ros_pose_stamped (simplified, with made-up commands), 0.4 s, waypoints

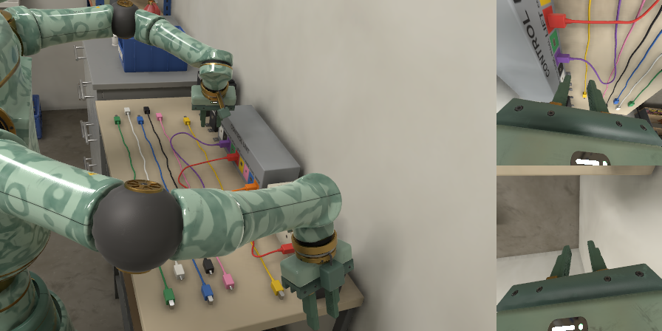R 568 -455 110, 18 -29 -94, 97 23 11, 32. L 571 204 115, 12 36 -93, -98 21 -4, 32. Base. Camera 211 -843 705, 36 76 -54, 93 -35 12
right_pose: {position: {x: 0.5679, y: -0.4552, z: 0.1103}, orientation: {x: 0.617, y: 0.768, z: -0.060, w: 0.162}}
right_gripper: {position: 0.0318}
left_pose: {position: {x: 0.5714, y: 0.2044, z: 0.1148}, orientation: {x: -0.621, y: 0.760, z: 0.104, w: 0.162}}
left_gripper: {position: 0.0318}
base: {forward: 0.0000, left: 0.0000, turn_left: 0.000}

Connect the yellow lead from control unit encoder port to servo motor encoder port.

right_pose: {position: {x: 0.5680, y: -0.4553, z: 0.1103}, orientation: {x: 0.616, y: 0.768, z: -0.060, w: 0.163}}
left_pose: {position: {x: 0.5713, y: 0.2041, z: 0.1148}, orientation: {x: -0.620, y: 0.761, z: 0.104, w: 0.162}}
base: {forward: 0.0000, left: 0.0291, turn_left: 0.000}
